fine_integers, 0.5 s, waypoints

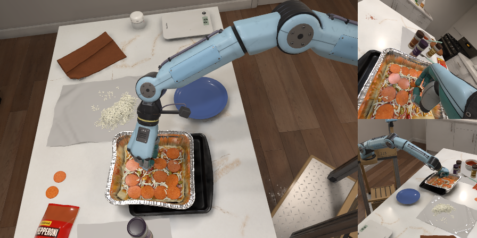R 699 558 92, -2 2 -100, -34 94 3, 0, tips 17 34 107, 19 54 109, 6 44 72, -10 40 64, -21 39 58. Camera 315 780 916, 42 -39 -82, -76 -64 -8
69901,55764,9188,5415,-30802,-371,20,1730,3362,10717,1868,5388,10894,616,4376,7232,-955,4030,6440,-2149,3914,5818

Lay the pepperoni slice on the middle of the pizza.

69569,57205,3460,5409,-30856,-450,0,1740,3491,10606,1913,5224,10761,607,4372,7218,-962,4052,6470,-2123,3911,5840
